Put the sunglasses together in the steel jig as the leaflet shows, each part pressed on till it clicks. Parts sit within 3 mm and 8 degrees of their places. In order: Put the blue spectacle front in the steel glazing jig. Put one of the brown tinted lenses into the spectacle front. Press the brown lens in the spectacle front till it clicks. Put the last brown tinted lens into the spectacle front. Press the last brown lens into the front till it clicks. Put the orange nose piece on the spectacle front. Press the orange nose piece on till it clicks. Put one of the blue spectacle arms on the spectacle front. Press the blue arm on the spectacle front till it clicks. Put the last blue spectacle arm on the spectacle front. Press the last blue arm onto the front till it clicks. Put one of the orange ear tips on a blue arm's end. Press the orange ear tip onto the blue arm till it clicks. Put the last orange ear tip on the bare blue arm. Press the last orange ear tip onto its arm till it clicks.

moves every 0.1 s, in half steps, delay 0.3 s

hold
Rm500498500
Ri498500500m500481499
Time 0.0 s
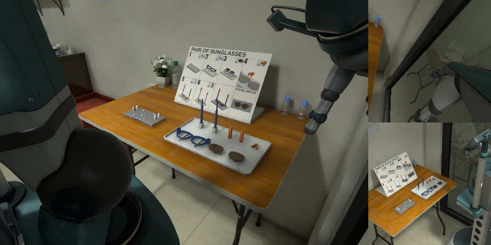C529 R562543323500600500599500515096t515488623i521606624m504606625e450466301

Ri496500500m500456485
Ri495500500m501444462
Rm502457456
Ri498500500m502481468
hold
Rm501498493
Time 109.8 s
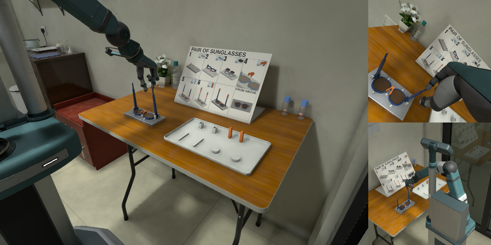C529 R463570453501600500564500577011t515528625i515564625m507544574e399470373

R498522496i499506501
R498522496i499508502
hold
Ri498508503
R498518498i498509503
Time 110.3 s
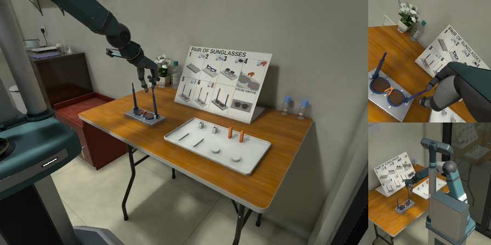C529 R464571453502600501564498577010t515528625i516561624m507544574e399470373

R498504498498500502500i498510503
R500490502500500500500t500499499i499510502
R506480512
R511474528502500500500t500499500i500501500
R522478557502498500500i500495499
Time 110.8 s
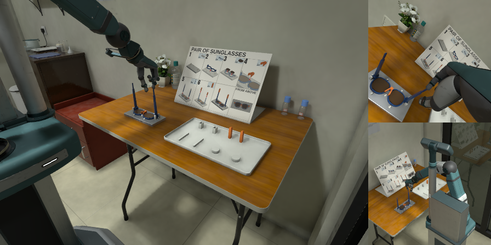C529 R464571453502600501564498577012t515528625i515567626m507544574e399470373

R531484579504496498500i501494499
R530490577504496498500
R522492557504498498500
R511494530
hold
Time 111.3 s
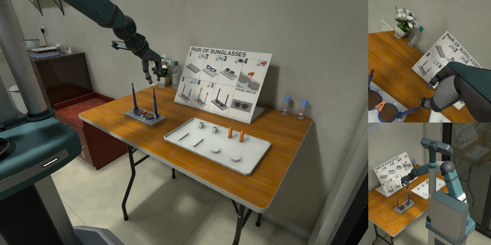C529 R468565465502600503563496578014t515527625i515569626m507544574e402473378

R498498502502500498500
hold
R500500500
hold
B505500500
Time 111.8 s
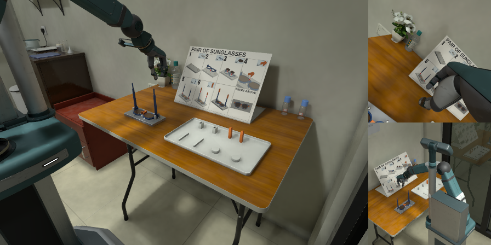C529 R471564473503600505562494578014t515527625i515567626m507544574e405475383

B515500500
B526500500
B536500499
B545500499
B553500499
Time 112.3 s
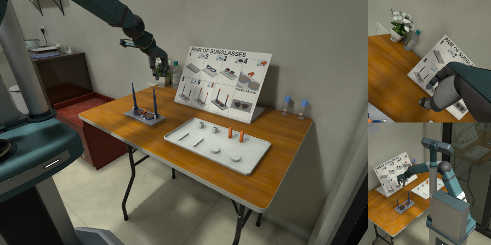C529 R474564470504600505562494578014t515527625i515567626m507544574e407475381

B559500499
B563500499
B566500499
B567500499
B567500499
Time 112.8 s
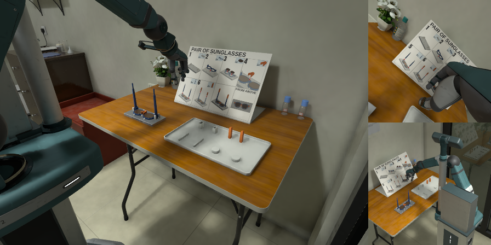C529 R496564453504600505562494578014t515527625i515567626m507544574e427475365

B564500499
B559500499
B553500499
B546500499
B537500499
